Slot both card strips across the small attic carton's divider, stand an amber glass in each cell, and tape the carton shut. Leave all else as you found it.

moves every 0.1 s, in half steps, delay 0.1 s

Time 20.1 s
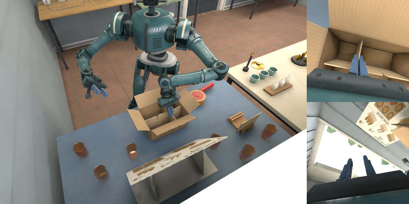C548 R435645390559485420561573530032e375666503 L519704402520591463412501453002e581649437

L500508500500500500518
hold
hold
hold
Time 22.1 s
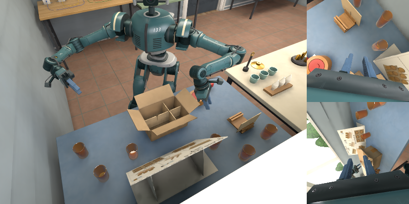C548 R398656407573539444476591533032e365650511 L570679400539591485463500407030e605636455

R442528523497486535500 L597500495500462500500
R443532522497484535500 L596502498500462500500
R445536522497484535500 L596504498500462498500
R447538520497486535500 L594508498500464498500
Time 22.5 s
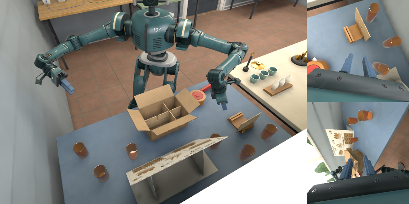C548 R385662412567557452450582527032e364646511 L590679400542591496490500400030e610635462

R445542520497486535500 L594512498500464500500
R445540520497486535500 L594518498500462500500
R447540520499486535500 L591522497500462498500
R445542520499486535500 L589526497500464498500
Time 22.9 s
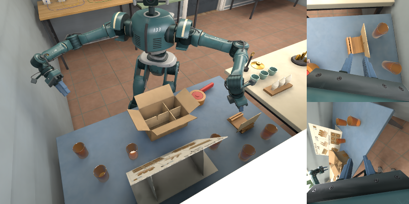C548 R374670416555572457428567519032e363644512 L610682399541591508518501402030e612635465

R445540520497484535500 L587528497500464498500e498496492
R443540521498486537500 L584528498500464500500e491500486
R445540520498486537500 L571524497500470500500
R445538520497486535500 L555520498500478500500
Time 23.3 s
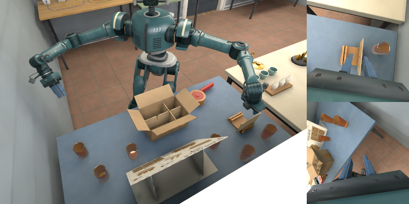C548 R362679421538584461411545510032e362643513 L629688399538591519543501410030e611635463

R443538521497486535500 L533512499500486498500
R443538519497486535500 L514504499
R445538518497486535500
R447536518497486533500
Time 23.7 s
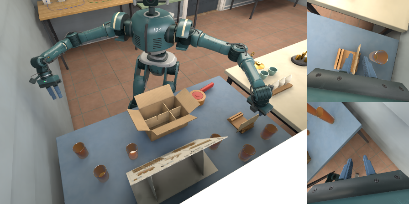C548 R350687425520591463402521499032e361643517 L635690398537590523551501414030e609636461

R452530516498488529500 L498500500
R464522512499490523500
R479514507499494515500
hold
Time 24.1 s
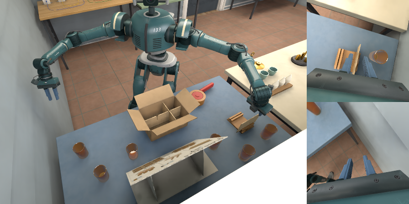C548 R341693428505593463400502490032e360644520 L635690398537590522551500414030e609636461

hold
R500500500
hold
L500510500498500500491
L502526500
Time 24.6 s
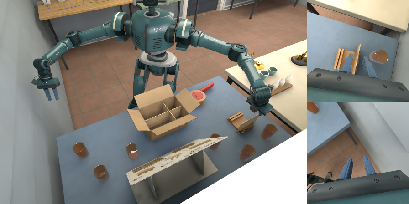C548 R341693428504593463400500490032e360644521 L635690398537590522551500414030e609636461

L504542499
L502550500500502502500
L500550500
L500544500
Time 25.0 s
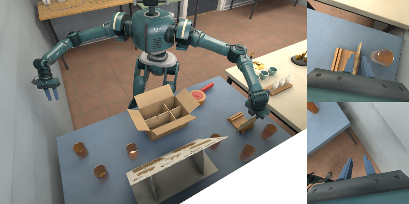C548 R341693428504593463400500490032e360644521 L635699398536591522550500414021e609638460

L500532500498500500479
L500516500
L500504500
hold
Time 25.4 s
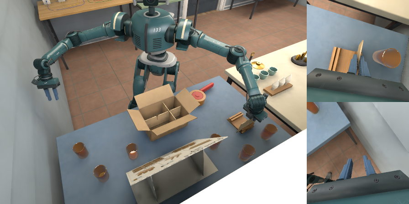C548 R341693428504593463400500490032e360644521 L635705398536591521550500414003e608640460

hold
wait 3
L498488500
L498464500
L487438499500506500500
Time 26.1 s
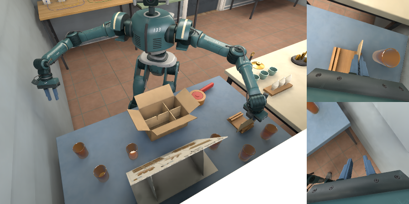C548 R341693428504593463400500490032e360644521 L635703398536591521550500413002e609640460

L463422498500516502500
L440418497502526502500
L427420495502532502500
L421422495501534504500
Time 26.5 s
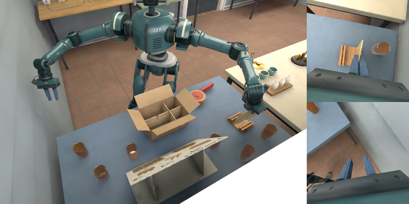C548 R341693428504593463400500490032e360644521 L626687398538591516537500407002e611636463

L419422495501534504500
L417422495503536503500
L413426494503536503500
L409434495501536504500e487486476
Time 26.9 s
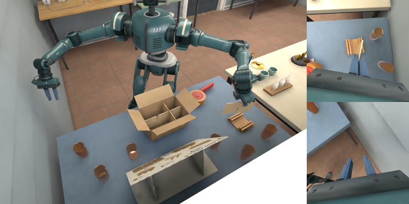C548 R341693428504593463400500490032e360644521 L609671397539592506512502401002e611633464

Re500498500 L403444494501536504500e484472475
L396458494503538503500e480468472
L390472493503538503500e474476467
L386486494501536504500e469482462
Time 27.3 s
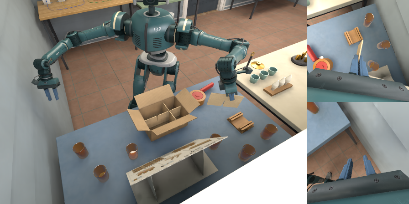C548 R341693428504593463400500490032e360644521 L588660396537593497485503401002e608629458

L386496494501536504500
L384500494501536506500
L384502494501536506500e459474460
L384506494501536504500e455466461
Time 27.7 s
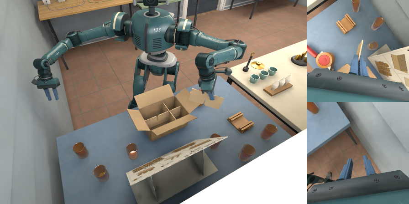C548 R341693428504593463400500490032e360644521 L563659395532594488459503409002e601626450

L384510494501536504500e448474458
L384518494501536504500
L386524494501536504500
L389530495501536504500
